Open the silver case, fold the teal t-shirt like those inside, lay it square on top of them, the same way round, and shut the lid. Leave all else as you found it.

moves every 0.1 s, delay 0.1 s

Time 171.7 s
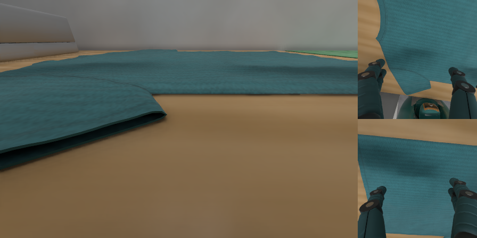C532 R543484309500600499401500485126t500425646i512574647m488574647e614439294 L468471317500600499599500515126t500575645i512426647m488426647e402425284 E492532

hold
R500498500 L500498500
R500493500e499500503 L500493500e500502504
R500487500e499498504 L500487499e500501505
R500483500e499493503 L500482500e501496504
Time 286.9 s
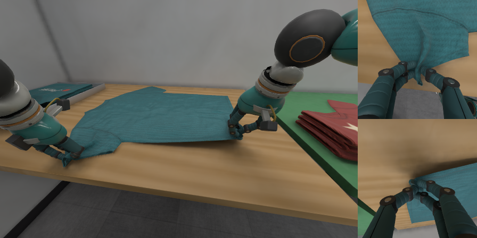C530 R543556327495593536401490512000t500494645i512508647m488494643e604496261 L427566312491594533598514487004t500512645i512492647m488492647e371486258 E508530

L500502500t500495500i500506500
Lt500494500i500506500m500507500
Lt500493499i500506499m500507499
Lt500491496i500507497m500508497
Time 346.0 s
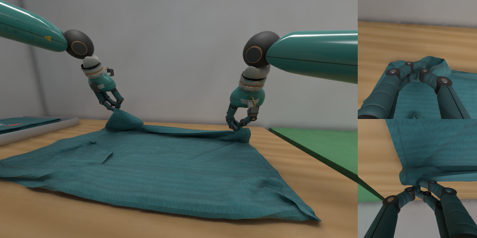C512 R550531359508586551401500516000t500498645i512511647m488501646e588499272 L434520382509581558599500485000t500501644i512502646m488494648e380460294 E522512

Re495490493 L499503500e500495501
Re493486492 L500502500e501493501
R499503499e492484491 L500503499e502493501
Re490482490 Le502493500
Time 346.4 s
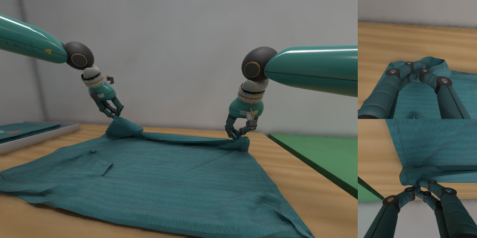C512 R549540358509586551401500516000t500498645i512511647m488501646e585502267 L434528382509581558599499485000t500501644i512502646m488494648e380466293 E522512

Re488482490 Le503494500
Re486481490 Le504494499
R500502499e484482490 Le504496498
R501500499e484483491 L500501500e504497497
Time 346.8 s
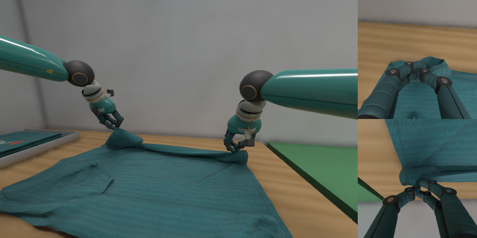C512 R549553357509586551401500516000t500498645i512511647m488501646e579506262 L434542380509581558599500485000t500501644i512502646m488494648e381476292 E522512

R500500499e485485492 L500500500e504498497
R500500499e488489494 L500500500500500500500e503498497
R500499500500500499500e493493497 L500499500e501498498
Re497497499
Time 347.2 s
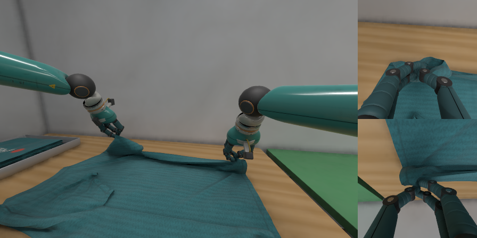C512 R549558357509586551401500517000t500498645i512511647m488501646e574507259 L434547381510581558599499484000t500501644i512502646m488494648e382481290 E522512

R500500500
hold
hold
hold
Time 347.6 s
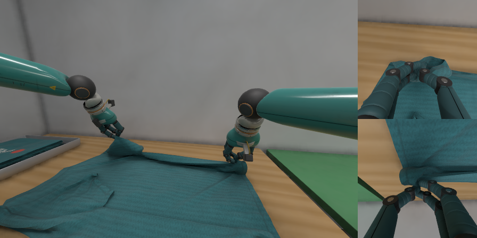C512 R549559357509586550401501516000t500498645i512511647m488501646e574507259 L434547380509581557599500485000t500501644i512502646m488494648e382481290 E522512

L500498500
hold
R500498499 L500498499
R500497498 L499496495501500500500
R499497496 L498494491
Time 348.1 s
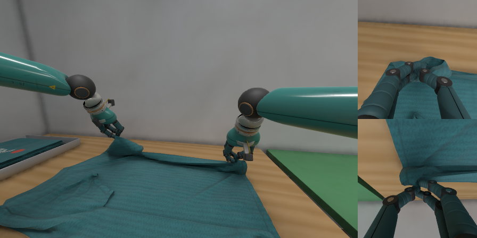C512 R549559357509586551401501516000t500498645i512511647m488501646e574507259 L434547380509581558599500485000t500501644i512502646m488494648e382480290 E522512

R499497494 L497493489501500500500
R499497494501499500500 L497493487
R499498493 L497493485501501499500
R498498493501500501500 L497494484502501499500
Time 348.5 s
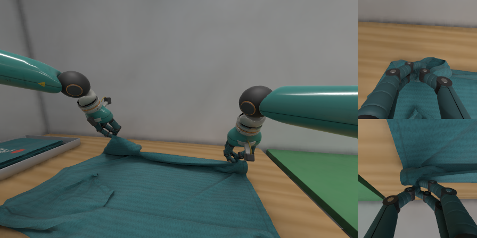C512 R548557354509585551401501516000t500498645i512511647m488501646e577508257 L432544375509580559599500485000t500501644i512502646m488494648e378477286 E522512

R498498492 L497495483502500500500
R498498492501500500500 L497496483
R498499492 L496498482501500500500
R498500491 L496500481
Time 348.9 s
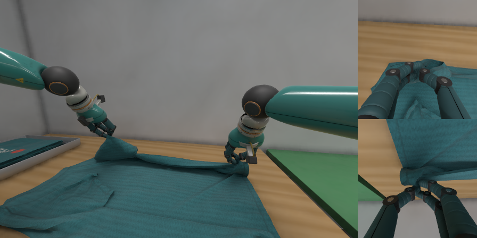C512 R547557351508585552401500516000t500498645i512511647m488501646e580509255 L431542368510579561599500484000t500501644i512502646m488494648e374473281 E522512

R498501491501500500500 L497502480501500499500
R498502491 L497504479
R498503491 L497507478501500500500
R498504491 L497509479
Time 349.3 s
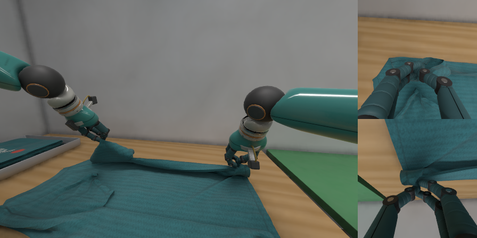C512 R547558347508584553401500516000t500498645i512511647m488501646e583511253 L430544359510578562599500484000t500501644i512502646m488494648e371470276 E522512

R498505491501500500500 L496510481
R498505491 L497511482501501500500
R499504492 L497511483
R499504493 L497512485
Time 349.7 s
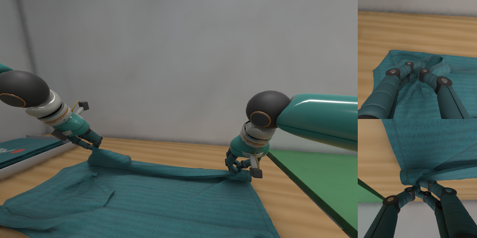C512 R546560343508584554401499516000t500498645i512511647m488501646e585514251 L428548350510577563599500484000t500501644i512502646m488494648e369469273 E522512

R498505493 L498513487
R498506493 L498514488
R499505494 L498514489501500500500
R499505495 L499515489
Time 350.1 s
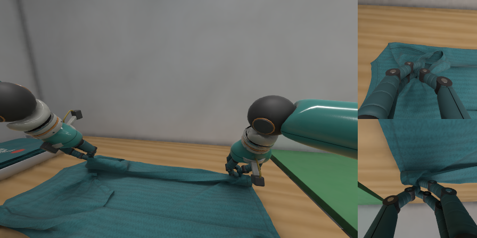C512 R545562340508584554401499516000t500498645i512511647m488501646e586516249 L427555344510577563599500484000t500501644i512502646m488494648e368470272 E522512

R499505495 L499515491
R499505495 L498513493
R499505496 L498512494
R499504497 L499510495
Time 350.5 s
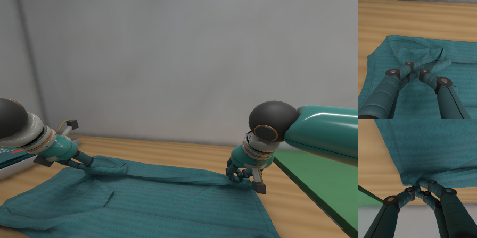C512 R545564338508584554401500516000t500498645i512511647m488501646e587517248 L427560341510577563599500484000t500501644i512502646m488494648e367473272 E522512

L500506497
hold
L500500500501500499500
hold
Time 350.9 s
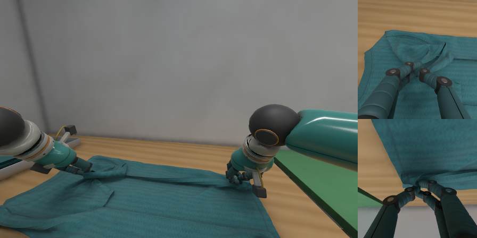C512 R545565337508584554401500516000t500498645i512511647m488501646e587517247 L427562340510577564599500484000t500501644i512502646m488494648e367474272 E522512

L500499500500500500500
hold
hold
hold
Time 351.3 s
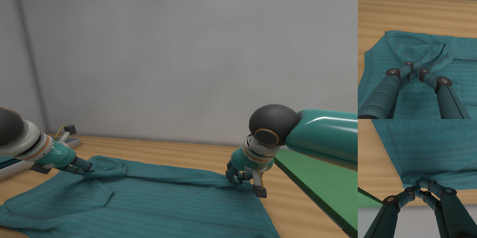C512 R545565337508584554401500516000t500498645i512511647m488501646e587517248 L427562340511576564599500484000t500501644i512502646m488494648e367474272 E522512

E501510
E504535
E507566
E510588
E510589
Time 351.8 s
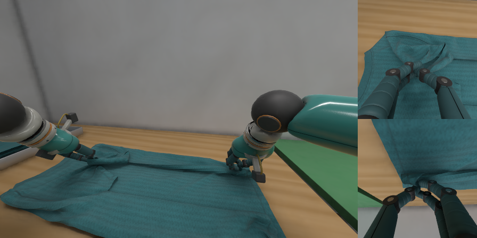C522 R547562336509584554402500517000t500498645i512511647m488501646e587514246 L428558341512576564598500482000t500501644i512502646m488494648e368471274 E523522

E508567
hold
hold
hold
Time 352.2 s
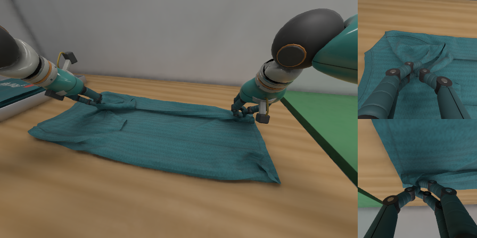C538 R550556335511584553402500520000t500498645i512511647m488501646e587508244 L432552344514576563598500479000t500501644i512502646m488494648e370465279 E525538

hold
hold
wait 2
R500500499 L499500498498500500500
R500500497 L499501495497500501500
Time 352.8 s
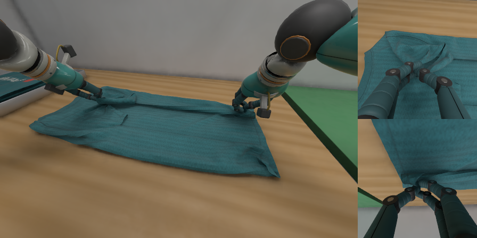C538 R550556335511584553402500521000t500498645i512511647m488501646e587508244 L432552344514576563598500479000t500501644i512502646m488494648e370464279 E525538

R499501496 L499501493495500501500
R499501496 L498501491494500501500
R499501496 L498500491494500502500
R499501495 L498500490493500502500
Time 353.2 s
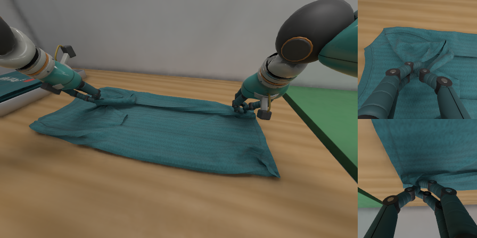C538 R550556334511584553402500521000t500498645i512511647m488501646e588508243 L431553340512581557598500479000t500501644i512502646m488494648e370462278 E525538

R498501495 L497501490493500502500
R498501495 L497501490493500502500
R499502495500500499500 L497501489492500502500
R499501495 L498501490492499501500
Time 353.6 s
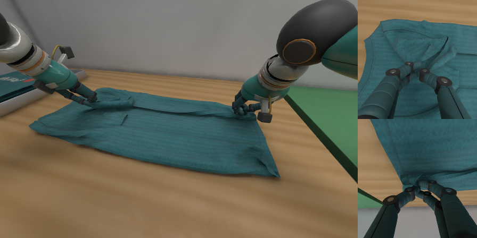C538 R549556332511584553402500521000t500498645i512511647m488501646e589509242 L430553336510587548598500479000t500501644i512502646m488494648e370460278 E525538

R499501496 L498501491493499501500
R499501496 L498501491494500501500
R499501496 L498501492495500501500
R499500497 L499500494496500501500
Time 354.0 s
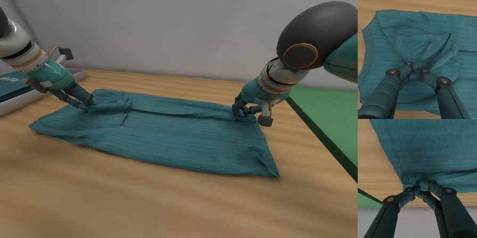C538 R549557330511584553402500520000t500498645i512511647m488501646e589510241 L429554331509591540598500479000t500501644i512502646m488494648e370459278 E525538

L499500497497500501500
hold
hold
hold
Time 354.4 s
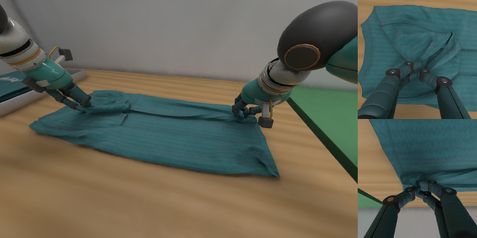C538 R548557329512584553402500520000t500498645i512511647m488501646e589510241 L429554330508593536598500479000t500501644i512502646m488494648e370459278 E525538

hold
R501500499
Rt500509495i500491496m500495497 L500501499t500494496i500504497m500509495
R502501499t500491499i500504499m500511500 Lt500511500i500487500m500493498
R502501499t500479500i500516500m500519500 L500501499t500526501i500474501m500478499
R502501498t500473501i500520500m500525501 L500501499i500470501m500477499
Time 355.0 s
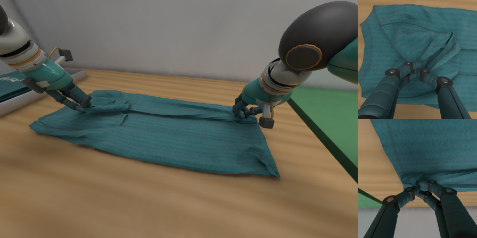C538 R549557329512584553402500520000t500495644i512512646m488505646e590510240 L429554330508593536598500479000t500503643i512498645m488492647e370459278 E525538

Rt500478500m500521500 L500501499t500525502m500479500
R502501499t500488500i500508500m500513500 L500501499t500512500i500487500m500489500
R502501499 Lt500506500m500495500
L500501499m500499500
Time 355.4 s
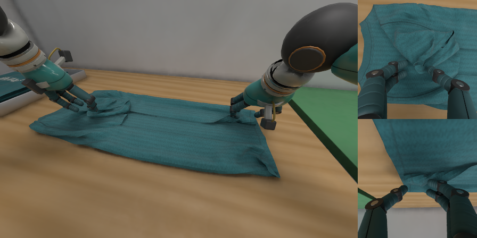C538 R550557328512584553402500520043t500469645i512530647m488529647e591510239 L429555330508593536598500480045t500532645i512470646m488469646e370459278 E525538

R501500499
R502500499 L499501499
R502500498
R501500499
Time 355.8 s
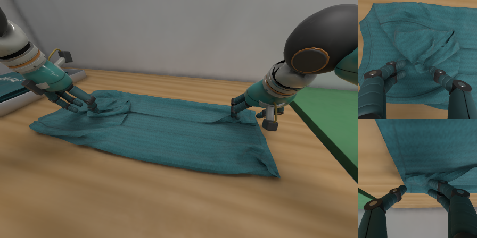C538 R550557328512584553402500520043t500469645i512530647m488530647e591510239 L429555329508593536598500480046t500532645i512469646m488469646e370459278 E525538

hold
hold
R500497499498500501500t500496500i500504500m500504500 L500495499499500500500t500504500i500496500m500496500
R500493497495500501500t500492500i500508500m500508500 L500491497498500501500t500507500i500493500m500493500
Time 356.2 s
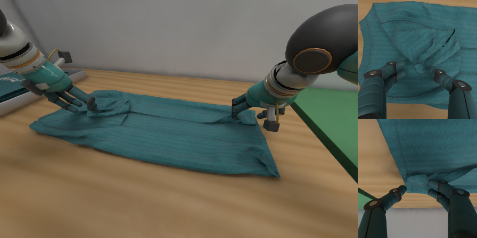C538 R551557327511585552402500520047t500467645i512531647m488531647e591510239 L429553329508593535598500479049t500534645i512467646m488467646e370458278 E525538

R501490497493501502500m500508500 L500487497497500501500
R500490497492501502500 L500486498496500501500
R499488497491500502500 L500485499495500501500
R499488498490500502500 L500485500495500501500
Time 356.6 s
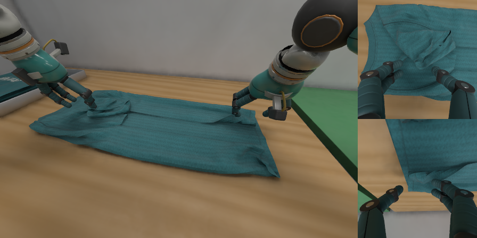C538 R551552325509591541402500521059t500461645i512537647m488538647e591506242 L429548328506595530598500479059t500539645i512462646m488462646e370455277 E525538

R500487500490500503500 L500485501496500501500
R500488501490500503500 L501486502497500501500
R500487503489500502500 L502486505498500500500
R500488504489500502500 L503486508498500500500
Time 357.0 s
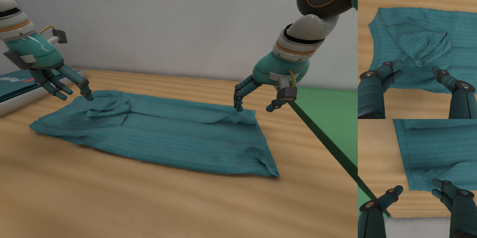C538 R550547326506596526402500521059t500461645i512537647m488538646e588500248 L429541329505596526598500479059t500539645i512462646m488462646e370453276 E525538

R500488506489500503500 L505487510498500501500
R500489508489500503500 L507488511498500501500
R500489510489500502500 L507489514498500500500
R499490511490500502500 L506490515498500500500
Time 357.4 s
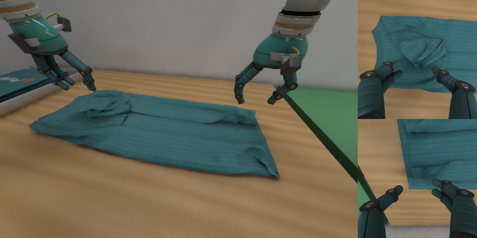C538 R550542329502599510402500521059t500461645i512537647m488538646e581493255 L432536335505597523598500479059t500539645i512462646m488462646e371454279 E525538

R499491511491500502500 L506492515
R499492510492500502500 L507493515499500500500e508505511
R500493510493501501500 L507494514499500500500e507504510
R500494509494501501500 L506495512499500501500e506505509
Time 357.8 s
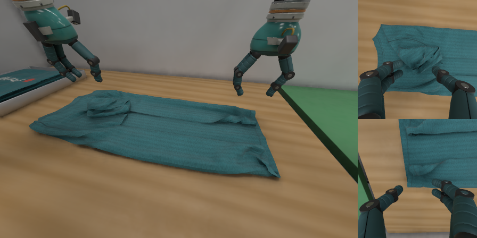C538 R550539334500600498402500521059t500461645i512537647m488538646e570486261 L435533341505598521598500479059t500539645i512462646m488462646e374457283 E525538

L503498507e503503505
L501500502
hold
hold
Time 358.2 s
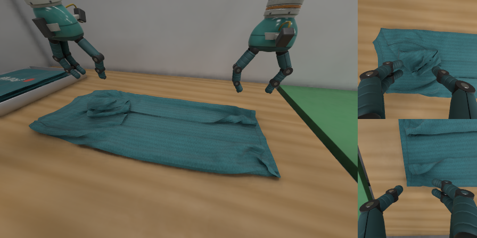C538 R550538334499600497402500521059t500461645i512537647m488538646e566483263 L435533342504598521598501479059t500539645i512462646m488462646e375458285 E525538

hold
hold
L499501500
L499501500
hold
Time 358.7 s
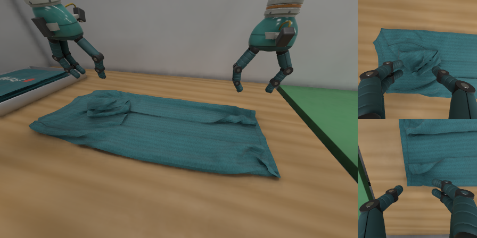C538 R550538334499600497402500521059t500461645i512537647m488538646e566483263 L435533342504598521598501479059t500539645i512462646m488462646e375458285 E525538

hold
R500502502t500504500i500496500m500496500 L502502505499500500500t500496500i500504500m500504500
R500505504501499500500t500512500i500488500m500488500 L504504510t500495500i500505500m500505500
R500508505502499499500t500512500i500488500m500488500 L506506514498500500500t500495500
R500509506502500499500t500512500i500488500m500488500 L506507515498500500500t500496500
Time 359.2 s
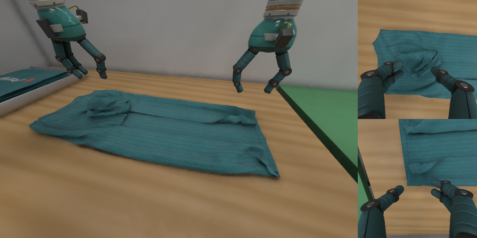C538 R550540336500600498402500521042t500470646i512529647m488529647e565483263 L436534346504598519598500479052t500535645i512466646m488466646e377461288 E525538

R500510506502500500500t500508500m500492500 L506508515497500500500t500487498i500509499m500510499
R500510506503500500500t500508498i500493499m500494499 L506509515497500501500t500496500i500503500m500503500
R500512505503500499500t500503500i500497500m500497500 L507511515498499501500t500502500i500499500m500499500
R500512505503500499500t500506499i500495499m500496499 L507512515498499501500i500497501
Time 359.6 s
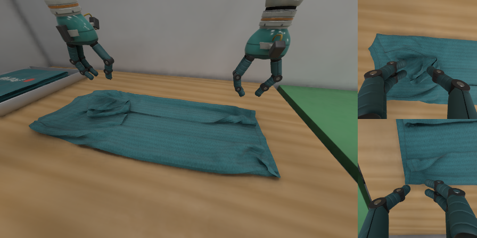C538 R550544338500600502402500521024t500479645i512521646m488521646e563485263 L439538352503599515598500479041t500529645i512470646m488470646e382466294 E525538

R499512504503499499500t500516494i500487496m500487496 L506513513497500500500
R499513504503499499500t500502500i500497500m500498500 L506514512497500500500i500499500m500499500
R499513503t500510497i500491498m500491498 L505515510498500501500
R500512502502500500500t500492503i500505502m500504502 L504515508498500501500
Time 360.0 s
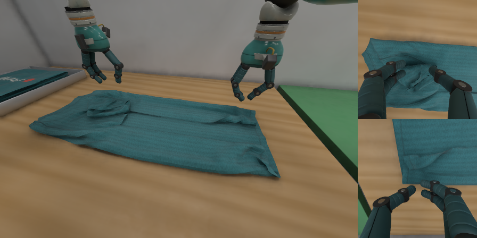C538 R549550340501600506402500520009t500487643i512513645m488515645e562488263 L441544357503599511598500479047t500532645i512468647m488468646e388472299 E525538

R500512501 L504515506498500500500
R500512501t500492503 L504516504498500500500
R499512501 L503516503
R498510501501500499500 L502516503499500501500
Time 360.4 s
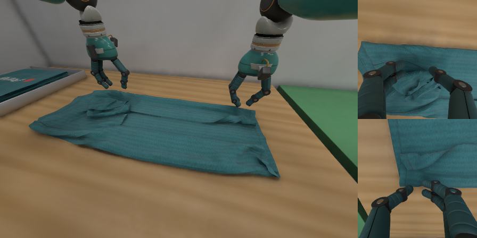C538 R549554340501600507402500520018t500482645i512517646m488517646e560490263 L443550359502600508598499479048t500533645i512468646m488468646e392476301 E525538

R499509500 L502514502
R500507500 L502512501
R500504500 L501507500500500500500
hold
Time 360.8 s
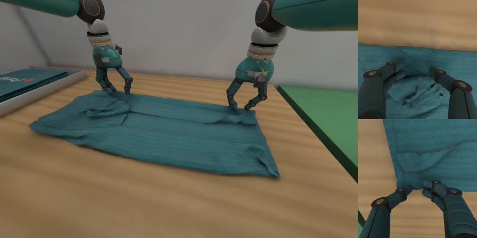C538 R549558341502600508402500520019t500481646i512518646m488518646e560491263 L444556360502600507598500479048t500533645i512468646m488468646e394479302 E525538

hold
L500500500
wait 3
L501499500
hold
hold
